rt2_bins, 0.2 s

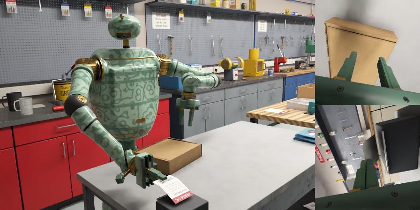R 664 -303 114, 100 -1 0, 0 0 -100, 0. L 355 124 164, 4 -21 -98, 98 19 0, 42. Base. Camera 1314 -855 525, -75 63 -19, 65 76 -4

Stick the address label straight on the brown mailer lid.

0 118 130 142 128 129 139 254 128 128 128 128 128 128 157 128 128 128
